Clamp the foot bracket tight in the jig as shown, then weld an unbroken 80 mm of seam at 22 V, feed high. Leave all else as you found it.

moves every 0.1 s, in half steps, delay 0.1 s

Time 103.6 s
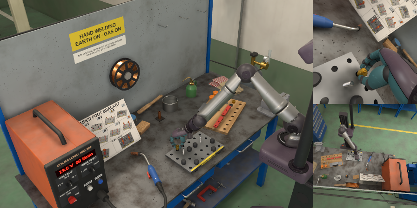C535 R516822596496600501405496532016t515532624i523562625m506563624r490543556l478541551e604706597

R502522500
R502520500
R502514500
hold
hold
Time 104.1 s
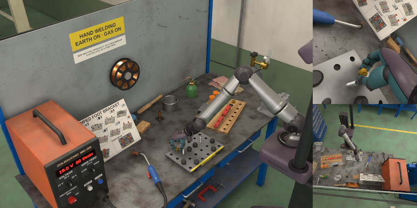C535 R516827595496600501405496532016t515532624i523562624m506563624r490543556l478541551e602709599

hold
Rt501516495i499492498m500492497
Rt500506498i500497499m500497499
Rt500499500i500501500m500501500
Rt500497500i500503500m500503500
Rt500495500i499504500m500504500
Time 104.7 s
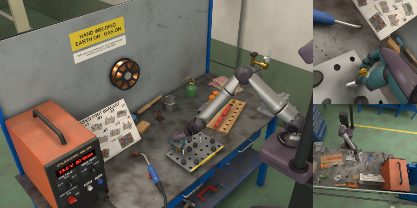C535 R516827595496600501405496532018t515531623i523563625m506564625r490543556l478541551e602709599

hold
Ri500501500
Rt500496501
R506498500t500496501
R506482500t500495501
R506460502
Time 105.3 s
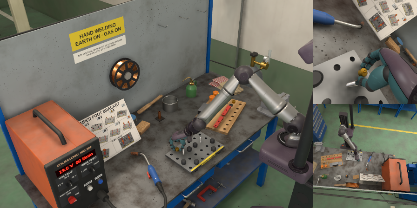C535 R516827595496600501405496532026t515526624i523566625m506568625r490543556l478541551e602709599

R508430508i500501500r500499502l500499502
R517414517500502500500i500502500m500501500r500500504l501497503
R542426544500510500500i500503500m500502500r500499503l500498505
R566450571500518500500r500497504
R585476592500522500500m501501500r500498504l500500502
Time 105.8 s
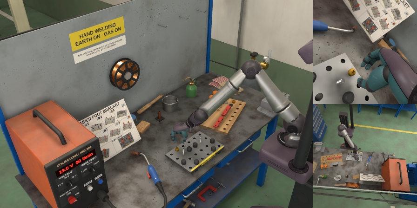C535 R520813600496600502406496535030t515524624i523569625m506569625r490542560l478539555e609700595

R589490599500522500500r500498504l501500502e553472523
R591498601500522500500r500500502
R591500601500524500500r500500502l501500502
R591500599500524500500r500500502
R591500599500524500500r500500502l500500502
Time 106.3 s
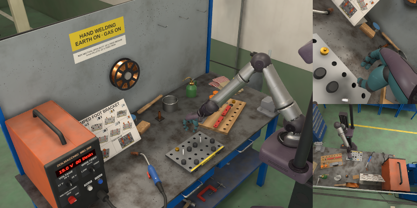C535 R539811622496600502414496551031t515524624i523569625m507570625r490540565l479539558e621693600

R591500601500522500500
R593500601500522500500
R591500601500522500500
R591500599500522500500e545496520
R591500599500524500500e541496516
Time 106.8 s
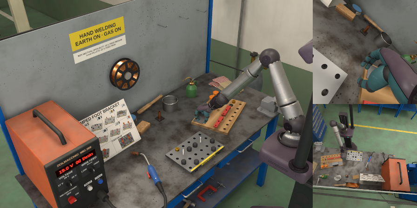C535 R558811644496600502424496565031t515524624i523569625m507570625r490540566l479539560e633692608

R591498599500524500500e537498516
R591498601500524500500e537500518
R591498601500522500500e533504518
R591500601500522498500e525506517
R591500599500522500500e517506515
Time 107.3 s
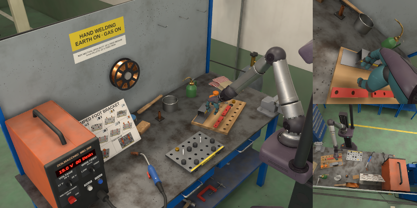C535 R578811665497600503436496577031t515524624i523569625m507570625r490540566l479539560e642691612

R591500599500522500500e509508514
R591500599500524500500
R589498599502524500500
R589498599502522500500
R589498599502522500500
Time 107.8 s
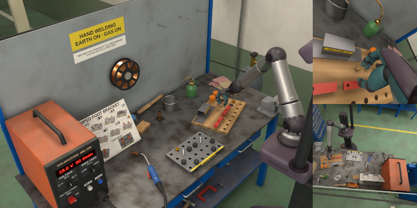C535 R597812687498600503450496587031t515524624i523569625m507570625r490540566l479539560e644693614

R589498601500522500500e461528518
R589500601500524500500e463534524
R587506598500524498500e472542534
R576524584502520500500e488548543
R562542567502516500500e505550550
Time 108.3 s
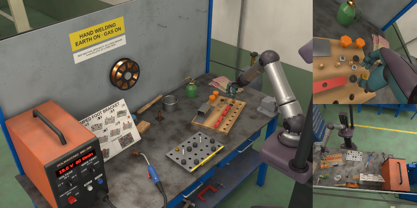C535 R616813709498600503466497594031t515524624i523569625m507570625r490540566l479539560e637699619

R540552542502510500500e516546547
R521548521e524536539
R508532508e519522523
Re511510511
R500504498
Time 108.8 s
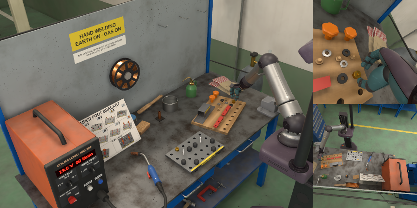C535 R623822717499600504471496596031t515524624i523569625m507570625r490540566l479539560e640708628

hold
hold
R502498498
hold
hold
R500498496
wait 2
